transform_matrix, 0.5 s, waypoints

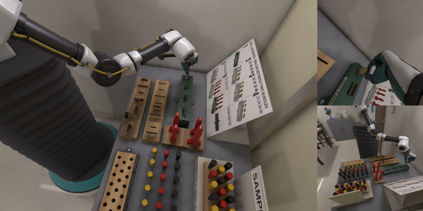R 606 -358 89, 17 -24 -96, 82 58 0, 9, tips 17 30 124, 17 64 125, 6 45 63, -10 43 56, -22 42 51. Base. Camera 14 -706 704, 43 39 -81, 70 -71 3
matrix: -0.553 0.817 0.166 0.606 0.782 0.577 -0.235 -0.358 -0.288 0.000 -0.958 0.089; gripper: 0.009; thumb: 0.017 0.030 0.124; index: 0.017 0.064 0.125; middle: 0.006 0.045 0.063; ring: -0.010 0.043 0.056; little: -0.022 0.042 0.051
base: 0.000 0.000 0.000

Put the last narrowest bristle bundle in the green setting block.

matrix: -0.552 0.817 0.168 0.607 0.782 0.577 -0.235 -0.358 -0.289 0.001 -0.957 0.068; gripper: 0.000; thumb: 0.019 0.052 0.117; index: 0.019 0.043 0.118; ring: -0.011 0.042 0.056
